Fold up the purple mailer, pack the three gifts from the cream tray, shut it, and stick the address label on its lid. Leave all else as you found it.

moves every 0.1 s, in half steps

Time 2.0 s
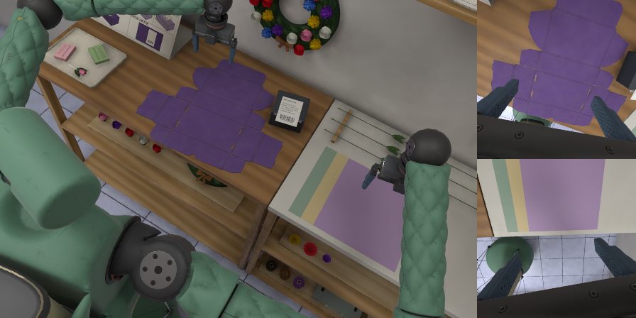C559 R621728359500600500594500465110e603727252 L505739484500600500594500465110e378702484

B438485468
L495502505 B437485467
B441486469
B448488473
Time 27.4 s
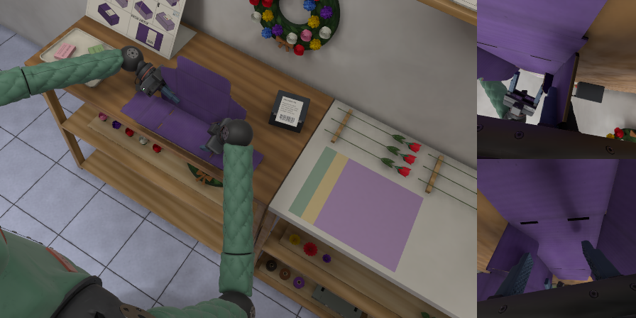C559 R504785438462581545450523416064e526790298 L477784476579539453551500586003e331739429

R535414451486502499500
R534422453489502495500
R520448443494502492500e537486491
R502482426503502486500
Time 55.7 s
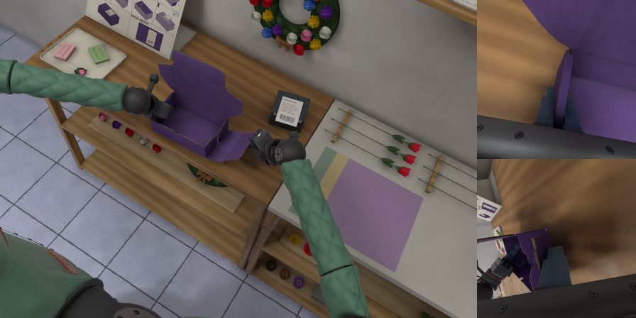C559 R534773431456568558561570464000e590739276 L468790471537579549585493448009e324719437

R435444538502514474500 L500500500509498513500
R431460539501514471500
R431474539503512472540
R449502531506510477540
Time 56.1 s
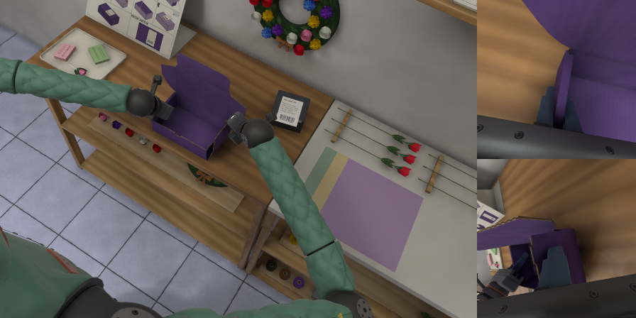C559 R520765439477574563570558458000e586740291 L468790471532579552586499448009e327719438

R473530518506510483540 L499500498502500500500
R481542512507510487540
R477544511506508485521
R470540513503506478500
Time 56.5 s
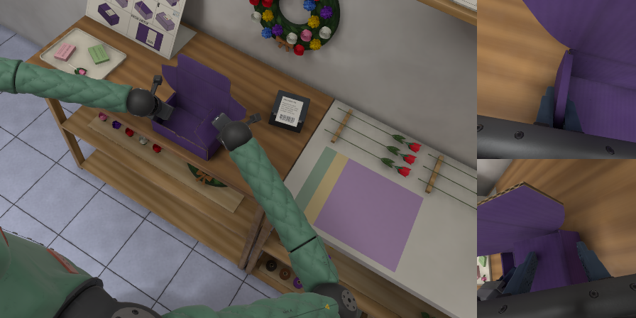C559 R515772443490573568574551456060e580747295 L468790471532579552586500448009e327718438

R470536513497506470494e467518552
R479532509491504463500e472504563
R491530502484502455484e475494568 Le510500502
R501530496480502456500e478488565
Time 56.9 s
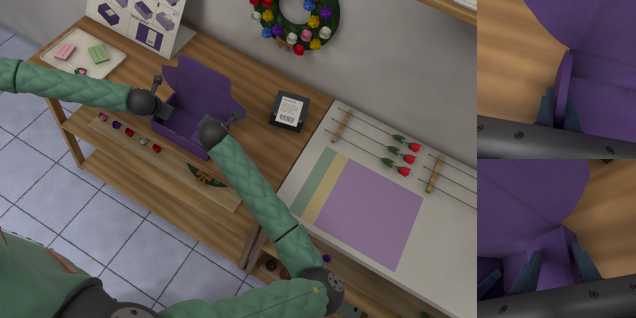C559 R512779445513576564583527451045e575748306 L467791471530581551586500449009e328718438

R499534496479500462497
R503540497481500470500
R503542497486500480494
R505530495
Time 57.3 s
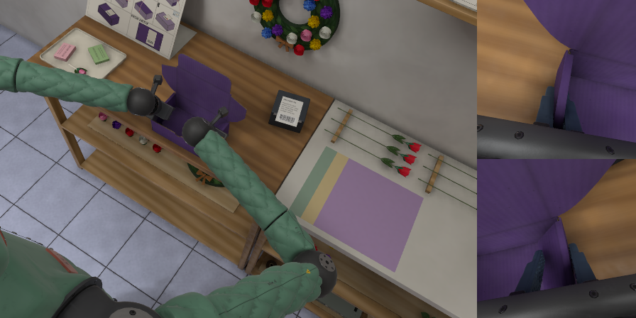C559 R512786445532578554585501448037e571747315 L467791471530580551586500449009e328717438

R504520493496498499496
R506508493
R506502493500500502490
R510498492500500502490
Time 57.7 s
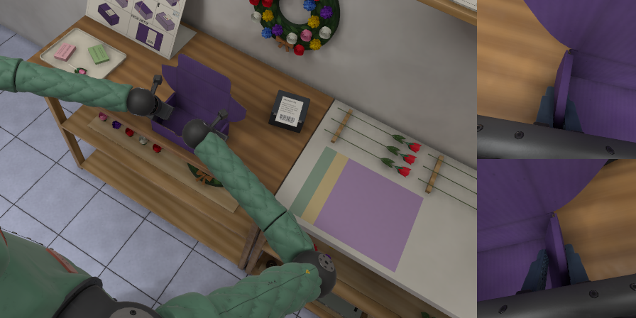C559 R513788444532578553586500448026e571747314 L467791471531580551586500449009e328717438

R510498492500498502490
R510496492498498501490
R510498492496500499490
R508500494497500497490
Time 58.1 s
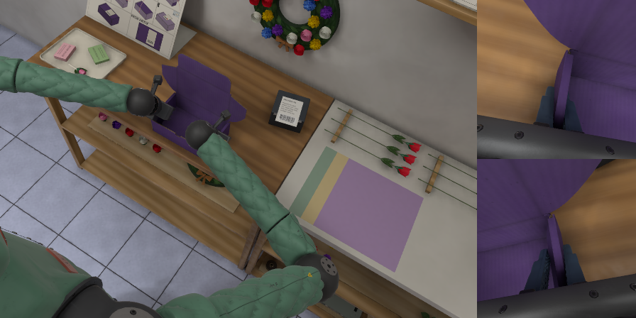C559 R514787443530579554586502449021e572747312 L468791471532580551586499448009e328718438

R505500495497500495490
R505500495497500495490
R505500497497500497491
R503500497497500497493 L500498500
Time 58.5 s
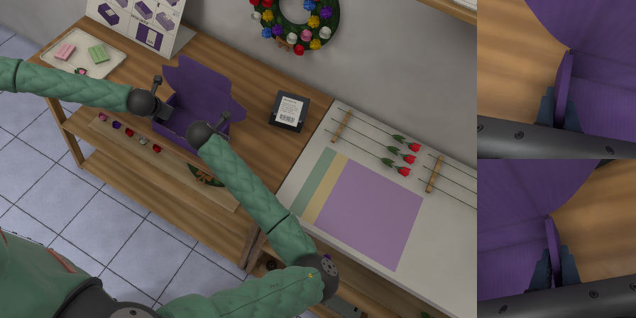C559 R515787443531579553586501449013e573747312 L468791471531580551586500449009e328718438

R503500497499500498493
R500500498499500498494
R499502498498500500495
R499502498500500500497
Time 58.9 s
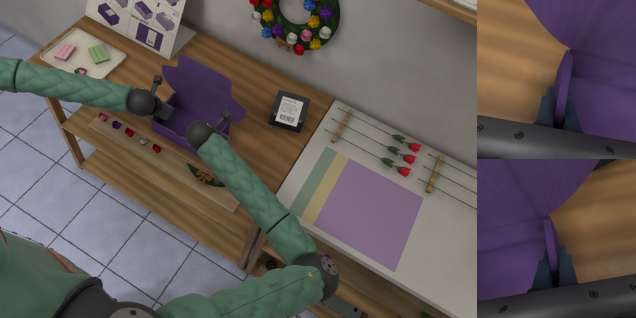C559 R515787443532579553586500448009e572747313 L468791471531580551586500449009e328718438

hold
hold
R499510498e499498506
R499516498e497502503
R500522498
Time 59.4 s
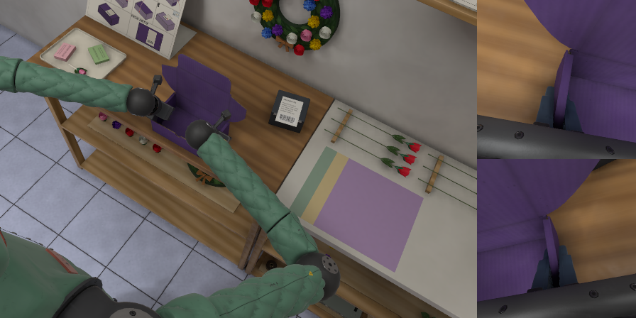C559 R515787443532579553586500448009e573746313 L467791471531580551586500449009e328717438

R500526498
R499530496500500500509
R499534496
R499536496
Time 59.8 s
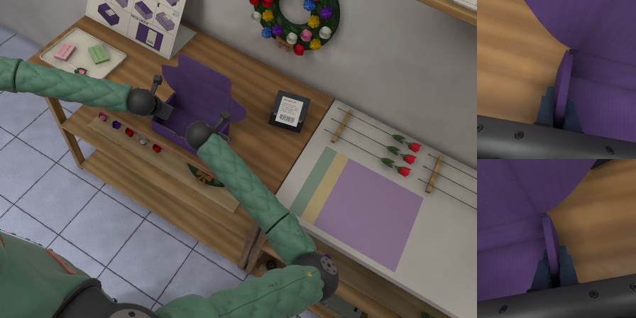C559 R515790443532579552586499449010e572747313 L467791471531580551586500449009e328718438

R500522500
hold
hold
R502516500
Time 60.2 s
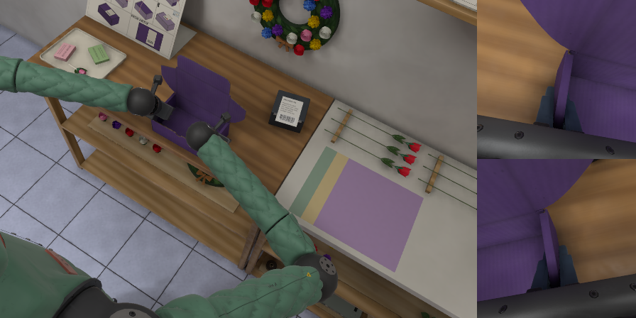C559 R515791443531580551586499449010e572747313 L467791471531581551586500449009e328718438

hold
R502516500505500497514 L502496499505500497515
hold
hold
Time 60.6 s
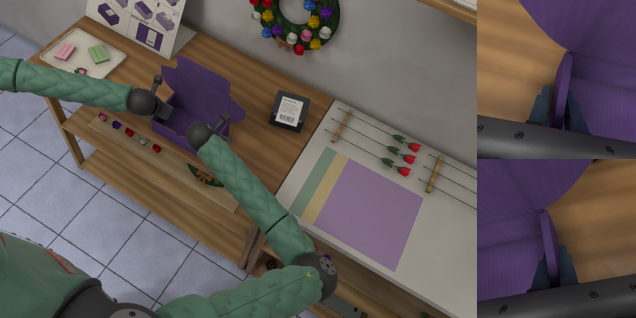C559 R515791443531580551586499449013e572747313 L468790471531580551586500449024e328718438

L502498499505500497500
hold
L500500498
R500508498 L497494495
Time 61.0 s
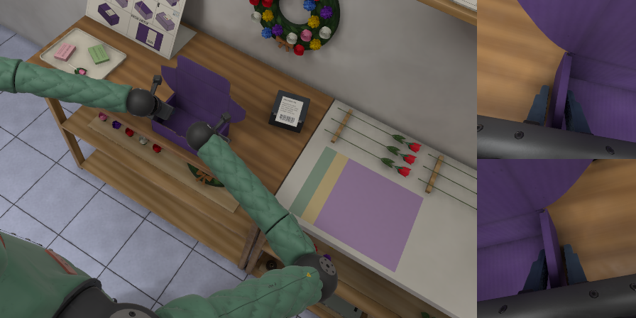C559 R515791443531581551586500449024e572747313 L468790471532579552586499449024e328718438

R490474481 L485456476
R480432464e514486495 L469416457500498500503e469468501
R474400454507500498500e519474498 L454404468496494499500e461456501
R478402455503502503497e516476502 L441426498492486500510e459460498
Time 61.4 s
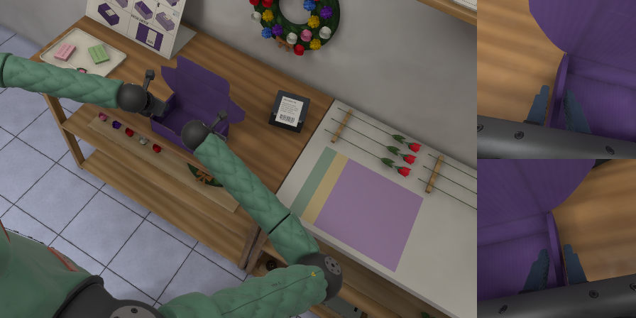C559 R511779437531579552586500449024e575744312 L462777466531580552587499450025e320712438

R495438470494512523500 L430462540484476500500e463474493
R514468485487522546500 L419490577477468501507e467478492
R524486494486526556500 L415502592475464502500e471480493
R524488494486526558497 L413502594475462502507e477482494
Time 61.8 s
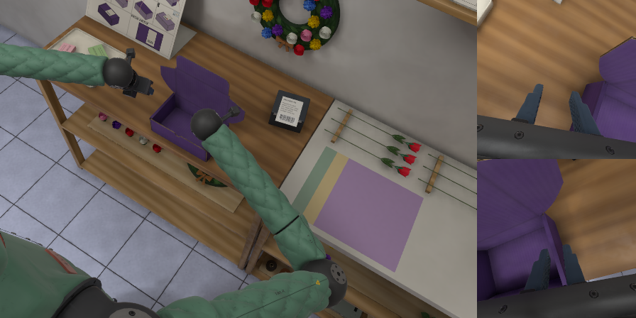C559 R512771433515589544575518437021e576745308 L445773480520587545595493471041e311706436

R522484493486526558500 L414498590475462500500e483486496
R522482493486528558497 L410498591475462500507e486488497
R520480493486528556500 L412498590475462500500e498490501
R520480495486526556497 L414500588475464500507
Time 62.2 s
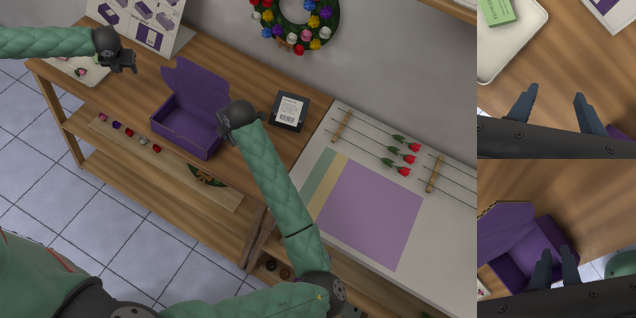C559 R517767432483593534549538421015e576749302 L427774500509594532600490500055e306702434

R524482496486526556500 L414500588475464500500
R523480498486526556497 L414500588475462502507
R523478498486528558500 L414498590475462502500
R523476498486528558500 L416498589475464500506e540502520
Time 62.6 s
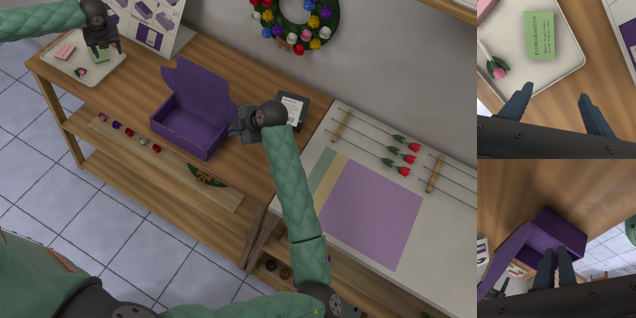C559 R522763432452582531514542410008e573755296 L408774520502599514596494529069e307701435

R523476498486526556500 L423504578477466501500e550502525
R523476498486526556497 L434512568481468502500
R525474500486526556500 L458538543489480501500
R527474500486526556500 L484556517
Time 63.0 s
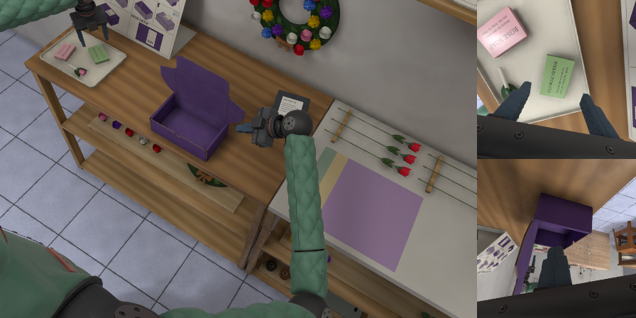C559 R527758432428560535480531407000e569762291 L394779535501600500587499549075e313702438

R529472501486528558500 L498542501
R529474501487526554500
R532478512489524551500
R533484527491520543500
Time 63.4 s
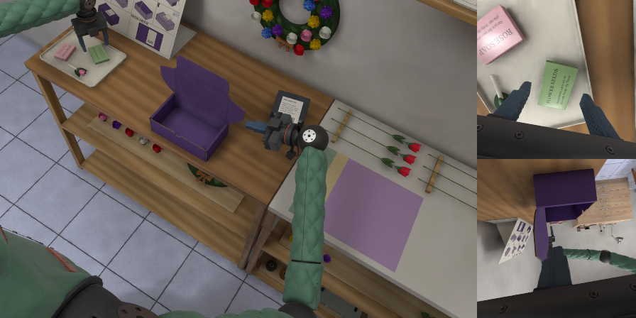C559 R533753434417532546454508411000e562770287 L394784535500600500587499549075e314705438

R535498560494512525500 L500498498
R536508581
R522508559500502500500
hold
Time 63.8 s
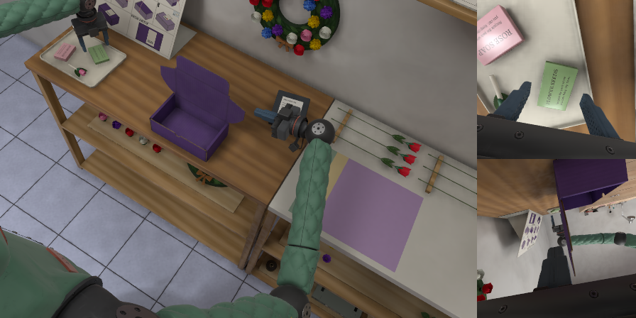C559 R540755447416524549449499414000e559769299 L394785535500600500587500549075e315705438

R501496496 L501492494500500500500
hold
hold
hold
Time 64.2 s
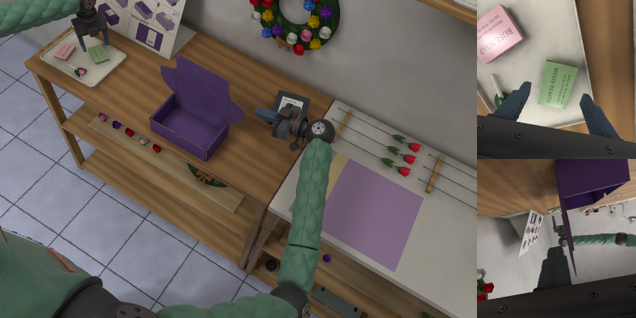C559 R540754447417524550449500414000e559769298 L394784535500600500587500549075e314705438

R502500500
R504500499
R503498497
hold
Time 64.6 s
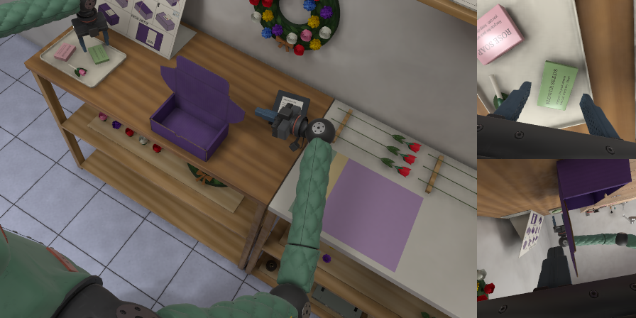C559 R540755447417524550449500414000e559769299 L394785535500600500587500549075e315705438

hold
hold
L501514496
L503532495
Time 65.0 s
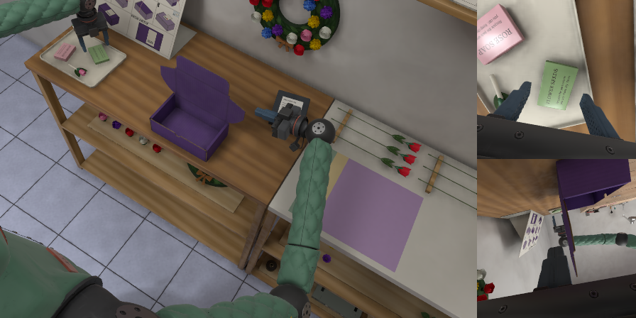C559 R540755447417524550449500414000e559769299 L394786535500600500587500549075e315705438

L504542493
L506534493
L503520495500498502500
L501504496
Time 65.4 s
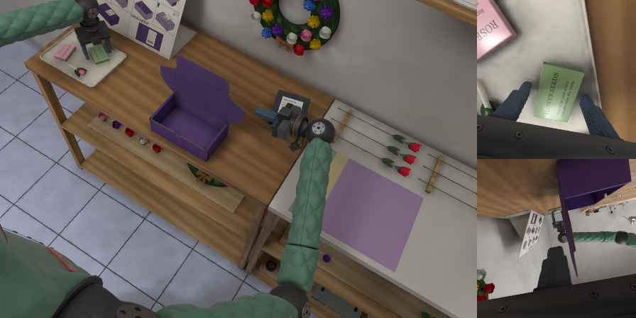C559 R540755447417524550449500414000e559769299 L395794534500600500587500550075e317709437

L499494498500500500500
L499494498500500500497
hold
hold
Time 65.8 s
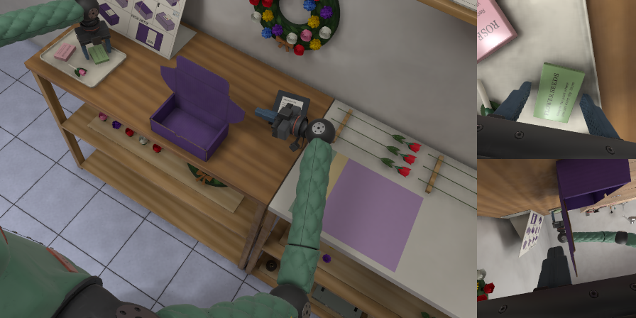C559 R540755447417524550449500414000e559769299 L394794534500600500587501550073e317709437

L501496496500500500497
hold
L501496496500500500497
L500496498
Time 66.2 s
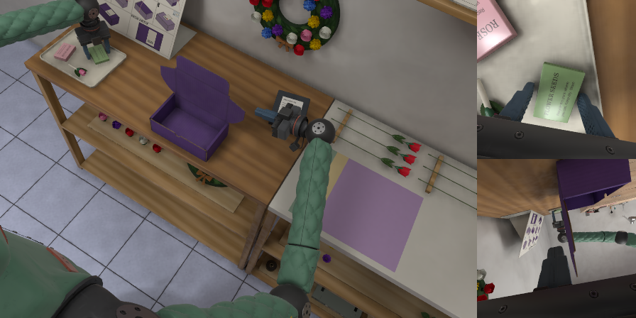C559 R540755447417524550449500414000e559769299 L395794534500600499587501550067e317709437

L500496498502500500497
hold
L500496498500500500497
hold
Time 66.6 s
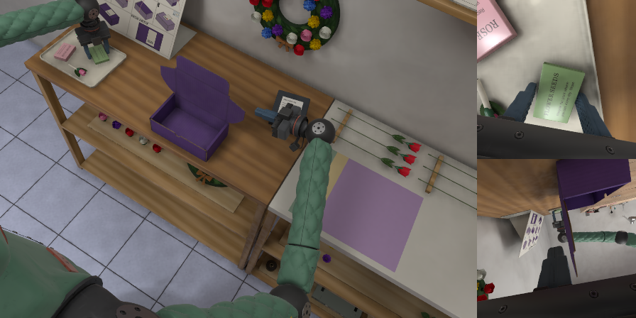C559 R540755447417524550449500414000e559769299 L395794534499600500587500550061e317709437

L501494496500500500497
Le519500507
L500496498500500500497
L500496498
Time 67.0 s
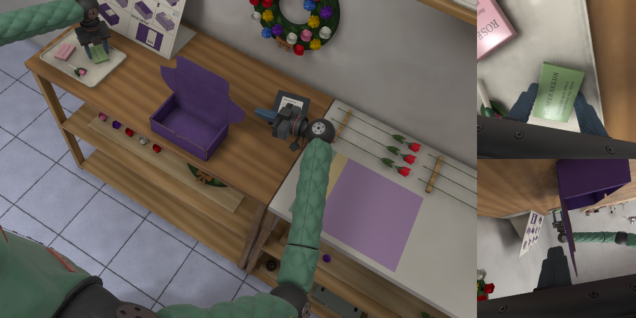C559 R540755447417524550449500414000e559769299 L395794534500600500587500550055e317708438

L501498496500500500497
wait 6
L501494496
hold
hold
hold
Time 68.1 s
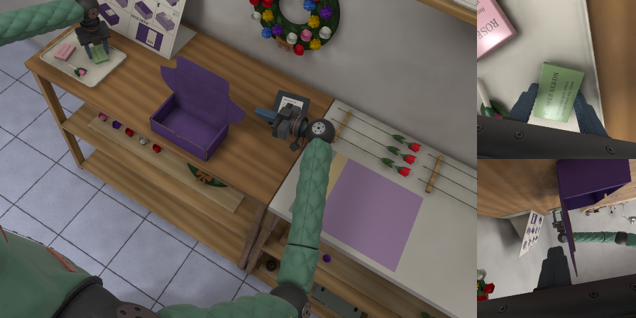C559 R540755447417524550449500414000e559769299 L395794534500600500587501550054e317708438

L503462495
L507430489500502500500
L527426465500512500500
L553448437500524500500e505488505
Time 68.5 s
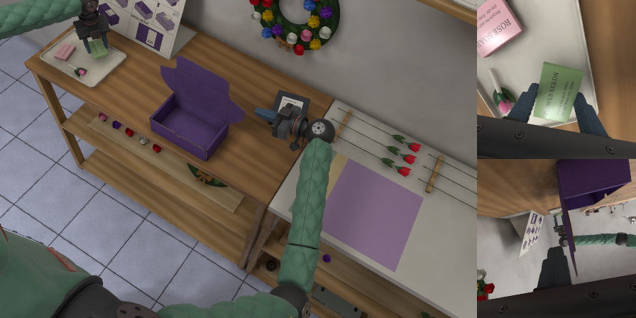C559 R540755447417524550449500414000e559769299 L397784531500600500588500547054e314704437

L573464415500532500500e507494504
L583472405500536500500e513500505
L587480400500536500500e519506507
L585480399500536500500e526506511
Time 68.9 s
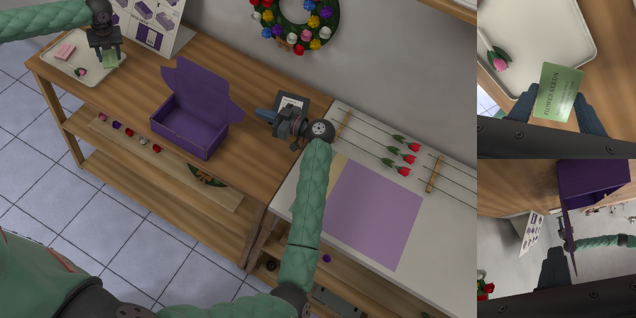C559 R540755447417524550449500414000e559769299 L413778512500600501597500524054e312703437

L587476398498536500500
L587476400498536500500
L585478399498536500500
L585478399500536500500e548510516
